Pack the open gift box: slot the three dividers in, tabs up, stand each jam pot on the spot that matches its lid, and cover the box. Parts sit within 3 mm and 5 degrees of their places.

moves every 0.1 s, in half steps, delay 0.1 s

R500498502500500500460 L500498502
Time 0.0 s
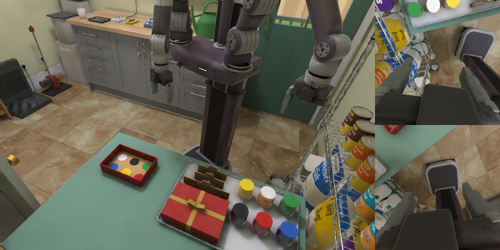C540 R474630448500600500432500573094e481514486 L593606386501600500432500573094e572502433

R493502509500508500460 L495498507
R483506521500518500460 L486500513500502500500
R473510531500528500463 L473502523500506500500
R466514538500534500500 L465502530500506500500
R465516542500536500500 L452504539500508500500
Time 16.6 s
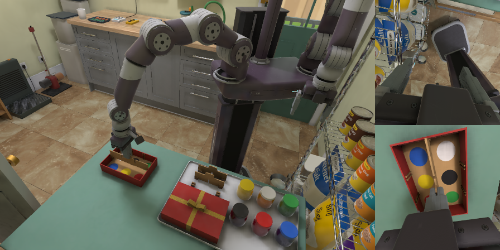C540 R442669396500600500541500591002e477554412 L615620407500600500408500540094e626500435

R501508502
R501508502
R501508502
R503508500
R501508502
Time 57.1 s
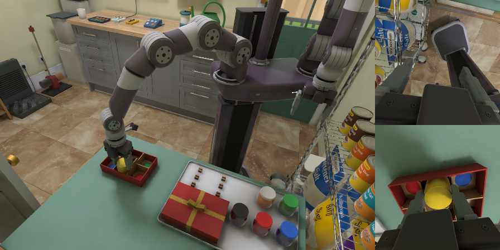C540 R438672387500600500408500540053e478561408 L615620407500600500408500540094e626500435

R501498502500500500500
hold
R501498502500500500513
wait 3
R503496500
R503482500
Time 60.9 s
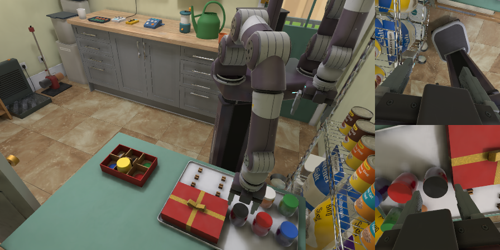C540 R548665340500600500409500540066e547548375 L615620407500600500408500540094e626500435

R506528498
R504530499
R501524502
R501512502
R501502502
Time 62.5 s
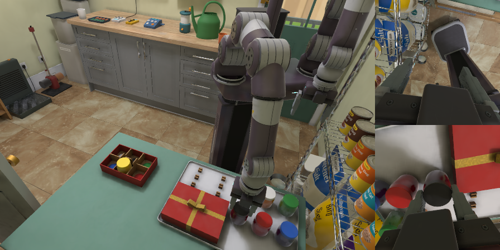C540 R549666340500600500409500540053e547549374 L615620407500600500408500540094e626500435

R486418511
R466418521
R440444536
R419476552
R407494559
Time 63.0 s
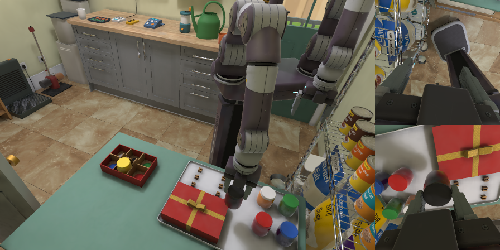C540 R537651347501600500409501540053e539534382 L615620407500600500408500540094e626500435

R405496560
R406498562
R408498561
R408498561501498502500
R408496558
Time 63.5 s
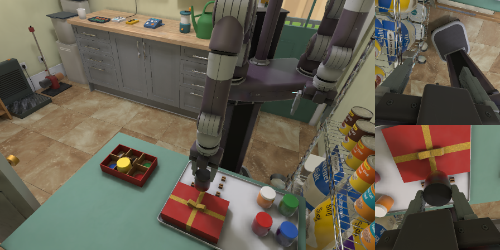C540 R511651362501600500408501540053e522530390 L615620407500600500408500540094e626500435

R407496559
R405496560
R406498562
R408498561
R407498559
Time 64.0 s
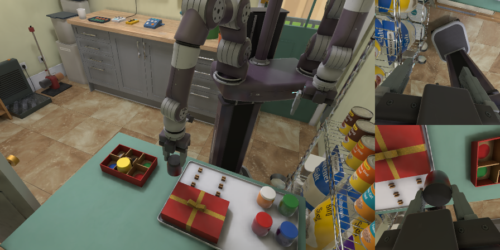C540 R486651378501600500408501540053e505530400 L615620407500600500408500540094e626500434

R405496560
R407496559
R407498559
R405498557
R408498558
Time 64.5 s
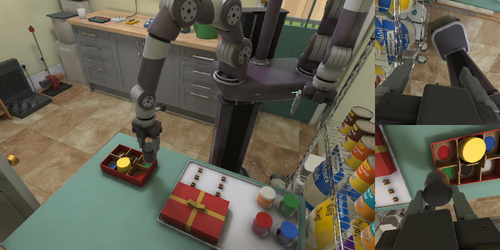C540 R461651394501600500408501540053e491534412 L615620407500600500408500540094e626500435

R419500552
R433506544
R455510530
R477512515498500501500
R492506506
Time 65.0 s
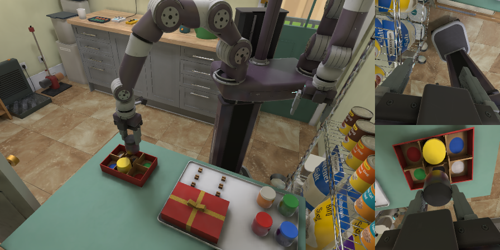C540 R445654403500600500408500540053e482539418 L615620408500600500408500540094e626500435

hold
hold
R501508502
R502520503
R502530503
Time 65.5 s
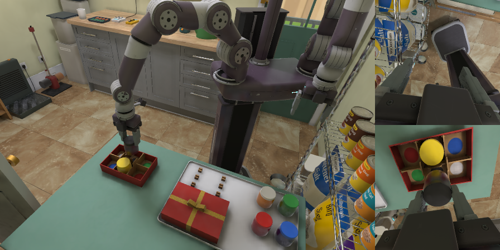C540 R445656404500600500408500540053e481541418 L615620407500600500408500540094e626500435

R501534502
R503538500
R503538500
R503534500
R501530502
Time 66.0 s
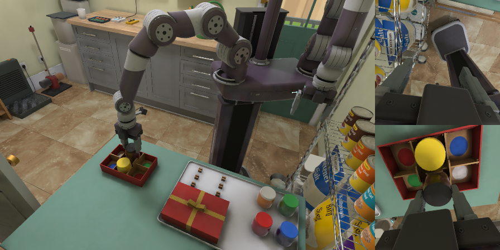C540 R445667404500600500408500540053e478550417 L615620407500600500408500540094e626500435

R501524502
R504516502
R503508500
R501504502
R501500502
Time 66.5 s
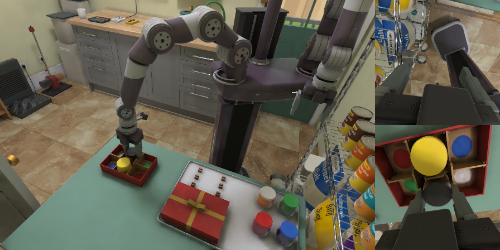C540 R445672404500600500408500540053e477554417 L615620407500600500408500540094e626500435

hold
hold
R503500500500500500513
hold
hold
hold
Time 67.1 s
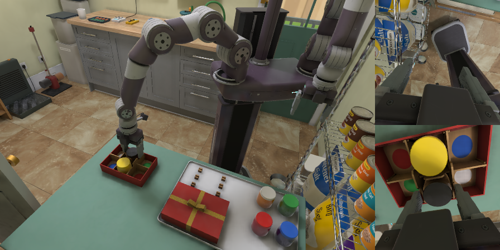C540 R445672404500600500408500540066e477555417 L615620407500600500408500540094e626500434

R501488502
R501474502
R512460493500496500500
R532448483500492500500
R555452470500488500500
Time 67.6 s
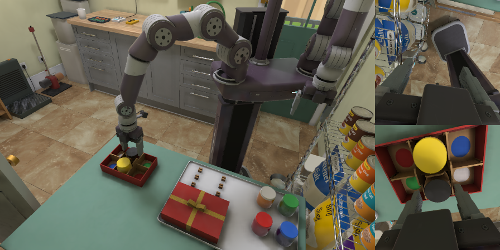C540 R447666403500600500407500538066e480547416 L615620408500600500408500540094e626500434

R577470456500484500500
R589488449502484499500
R593496447502484499500
R594500445499484498500
R595498447499482498500
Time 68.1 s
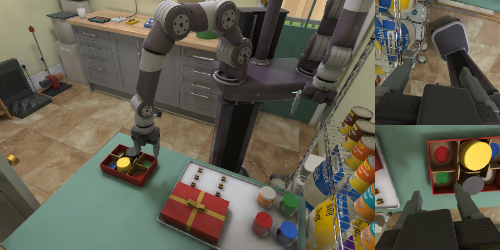C540 R468661390499600500403499525066e493540405 L615620407500600500408500540094e626500434

R594498448499482498500
R595498447499484498500
R594498445499484498500
R594500448500482497500
R594500448499482498500
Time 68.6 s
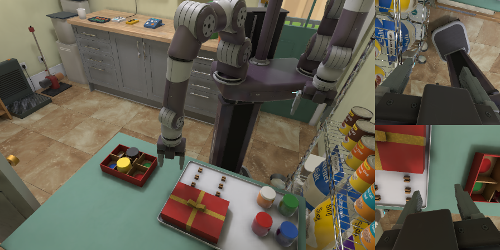C540 R492661375499600500400499509066e509538392 L615620407500600500408500540094e626500435

R595500447499484498500
R595498447499484498500
R593498447499482498500
R593500447499482498500
R594500448499484498500
